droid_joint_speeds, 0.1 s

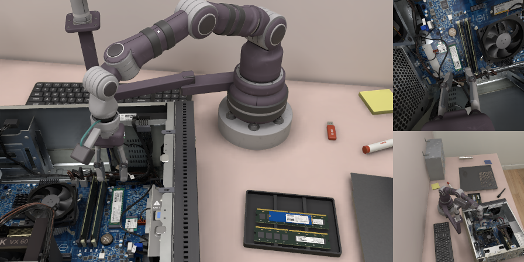R joints 60 58 -5 53 -10 65 136, 184 -322 99, 4 -6 -100, -15 -99 5, 27. Camera 699 -255 649, -73 12 -67, 17 98 -1

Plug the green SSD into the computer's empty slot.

[-0.12, -0.76, -0.04, 0.34, 0.09, -0.07, -0.01, 0.71]
